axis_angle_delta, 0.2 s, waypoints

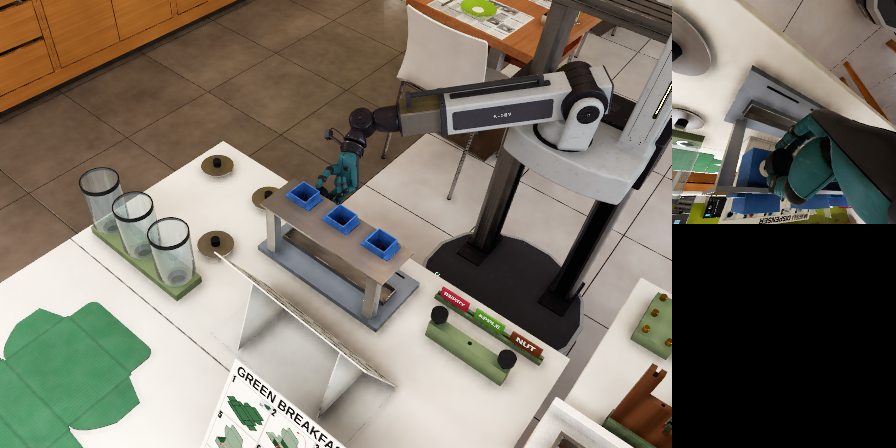R 599 -395 922, 100 1 4, 3 41 -91, 32, tips 14 21 122, 24 66 123, 6 68 123, -8 29 64, -17 31 57. Base. Camera 1526 331 2067, -55 -40 -73, -63 77 6

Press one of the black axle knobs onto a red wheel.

position: 0.5 0.0 0.0; rotation: 1.00 -0.04 0.00 4.7; gripper: 1.7; thumb: 0.1 1.4 -0.3; index: -0.1 -0.6 -0.1; middle: 0.0 -0.7 -0.2; ring: 0.0 -0.1 -0.1; little: 0.0 0.0 0.1
base: 0.0 0.0 0.0
